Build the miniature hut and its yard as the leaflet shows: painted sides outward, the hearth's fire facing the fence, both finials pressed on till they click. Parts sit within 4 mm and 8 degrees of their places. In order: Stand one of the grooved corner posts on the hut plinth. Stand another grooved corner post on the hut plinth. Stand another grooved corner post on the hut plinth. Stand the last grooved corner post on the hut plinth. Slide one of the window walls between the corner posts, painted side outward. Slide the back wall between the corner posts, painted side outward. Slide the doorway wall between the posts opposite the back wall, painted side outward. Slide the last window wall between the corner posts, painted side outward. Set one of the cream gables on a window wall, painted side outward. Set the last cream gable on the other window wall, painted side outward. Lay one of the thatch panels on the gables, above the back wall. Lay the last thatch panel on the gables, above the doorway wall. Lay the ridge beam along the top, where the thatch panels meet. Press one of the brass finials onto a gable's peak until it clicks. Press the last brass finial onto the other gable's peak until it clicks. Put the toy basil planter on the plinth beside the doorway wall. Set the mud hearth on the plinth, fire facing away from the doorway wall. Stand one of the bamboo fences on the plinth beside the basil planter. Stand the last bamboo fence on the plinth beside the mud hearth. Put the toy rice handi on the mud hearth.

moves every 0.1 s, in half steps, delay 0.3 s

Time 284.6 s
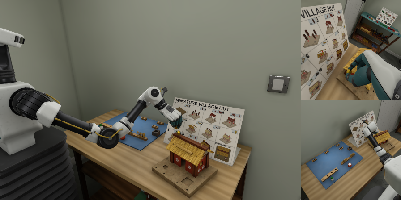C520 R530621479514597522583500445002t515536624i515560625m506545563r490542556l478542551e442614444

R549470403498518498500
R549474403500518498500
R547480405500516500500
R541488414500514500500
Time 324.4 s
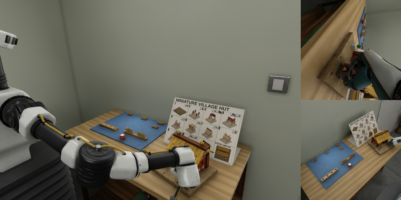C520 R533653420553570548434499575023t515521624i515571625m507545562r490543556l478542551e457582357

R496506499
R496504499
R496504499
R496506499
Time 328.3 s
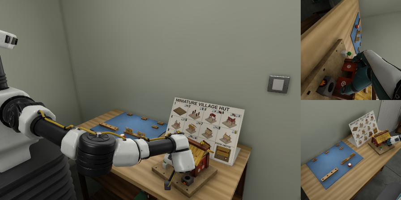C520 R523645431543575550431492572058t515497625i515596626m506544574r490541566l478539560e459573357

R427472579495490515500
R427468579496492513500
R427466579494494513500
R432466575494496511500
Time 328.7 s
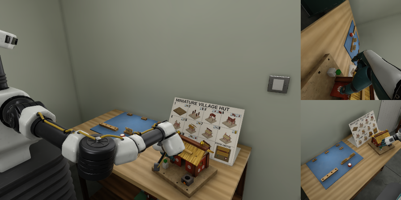C520 R509640447529582550427485567058t515497625i515596626m506544574r490541566l478539560e459577358

R438468566497498508500
R450472554497498506500
R463480538
R475488524
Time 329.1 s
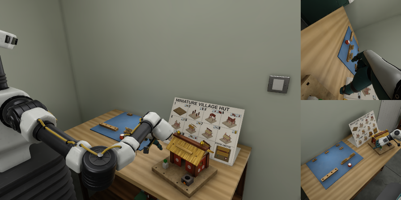C520 R495634462520586547426482565058t515497625i515596626m506544574r490541566l478539560e458590362

hold
R495496503500500500500
hold
hold
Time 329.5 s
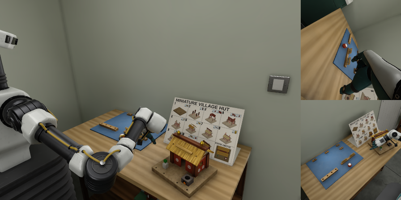C520 R488631469518587546426481564058t515497625i515596626m506544574r490541566l478539560e457598367

hold
hold
hold
R498498502
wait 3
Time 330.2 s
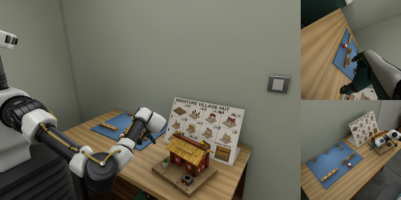C520 R488631469518587546426481564058t515497625i515596626m506544574r490541566l478539560e457599367

B500503500
B498514499
R496496501 B496528498
B496534497
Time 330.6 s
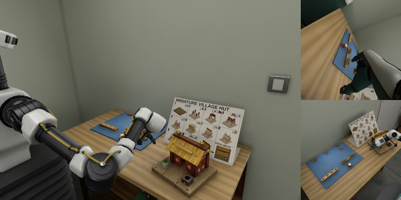C520 R488631470518587546426481564058t515497625i515596626m506544574r490541566l478539560e457599367

B497529497
B498516499
hold
hold
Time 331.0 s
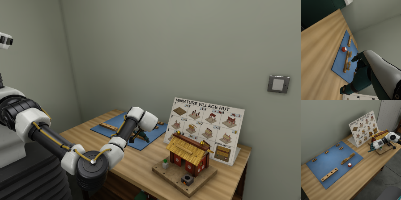C520 R478631474519587546426482565058t515497625i515596626m506544574r490541566l478539560e448599371

hold
hold
hold
hold
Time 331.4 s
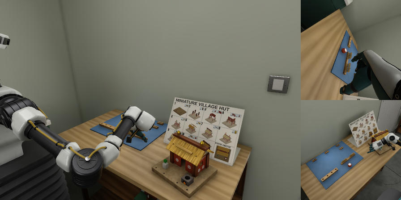C520 R478632474518587546426481565058t515497625i515596626m506544574r490541566l478539560e444599373

hold
hold
R493500519498500500500
R483500542494498499500
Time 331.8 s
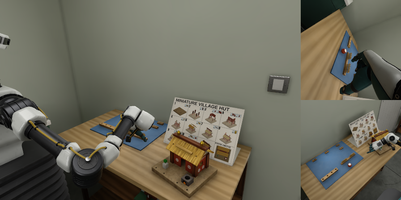C520 R476631475519587546426481565058t515497625i515596626m506544574r490541566l478539560e444599373

R471504572492496501500
R468508590488496500500
R464512603486496500500
R463514609486496498500
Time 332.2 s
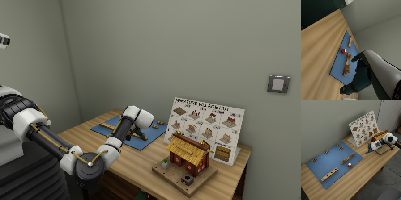C520 R475632480518588544425483564058t515497625i515596626m506544574r490541566l478539560e443606379

R461514609486496500500
R461514609486496500500
R459516607486496500500
R459518607486496498500
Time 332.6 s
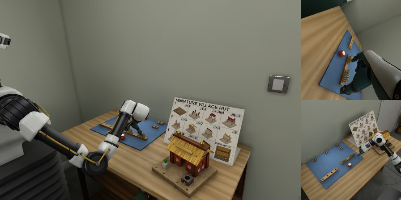C520 R469635500517591537424488563058t515497625i515596626m506544574r490541566l478539560e435624411

R461520605486496498500
R462520603486496498500
R466522591488496498500
R471520574492498499500
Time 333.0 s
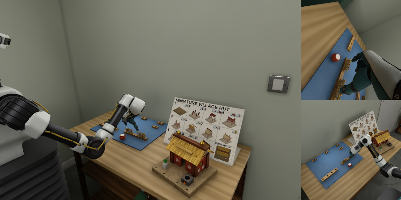C520 R461639521515595528422494562058t515497625i515596626m506544574r490541566l478539560e424624441

R482520548496498497500
R492520523498500498500
R497514508
hold
